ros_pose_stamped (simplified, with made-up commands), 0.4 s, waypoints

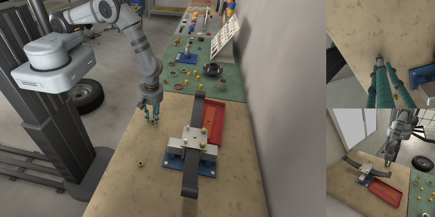R 464 46 33, 0 0 -100, 90 43 0, 34. Base. Camera 633 -539 669, -14 72 -68, 98 21 2
pose: {position: {x: 0.4643, y: 0.0458, z: 0.0329}, orientation: {x: -0.535, y: -0.845, z: 0.002, w: 0.000}}
gripper: {position: 0.0337}
base: {forward: 0.0000, left: 0.0000, turn_left: 0.000}

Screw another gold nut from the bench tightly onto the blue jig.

pose: {position: {x: 0.4642, y: 0.0457, z: 0.0145}, orientation: {x: -0.541, y: -0.841, z: 0.001, w: -0.001}}
base: {forward: -0.0002, left: 0.0000, turn_left: 0.000}
